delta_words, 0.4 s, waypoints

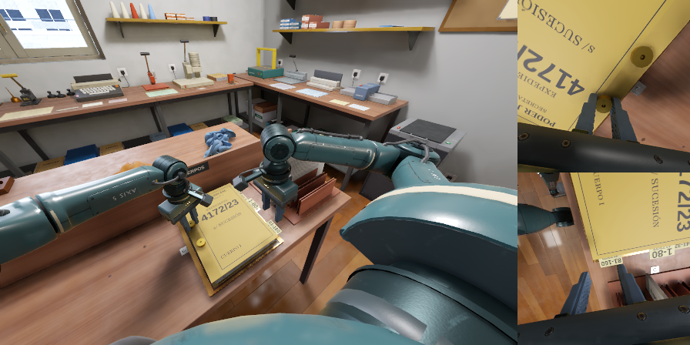R 37 380 315, 1 100 0, -61 0 79, 40. L -210 464 335, 0 100 0, -53 0 -85, 21. Base. Head -35 38. Camera 510, 0 62 79, 100 0 0

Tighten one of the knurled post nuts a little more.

R down 1 away 1 tipaway 0 L right 0 cw 15 close 21 B500500500
